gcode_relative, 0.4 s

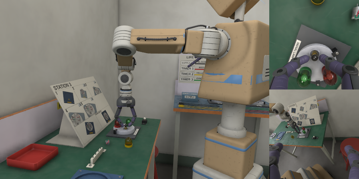R 349 -200 366, 38 78 -50, 67 -60 -44, 126, tips 0 -74 146, 0 74 147. L 385 343 55, 0 0 -100, 50 87 0, 20, tips 0 18 145, 0 -18 146. Base. Camera -322 958 395, 71 -68 -17, -69 -73 1

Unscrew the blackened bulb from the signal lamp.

T2 G91 G1 X0.2 Y0.3 Z0.3 A0.2 B-0.1 C-50.7 S21.6
T2 M100 (index) 0.0 -0.9 0.5
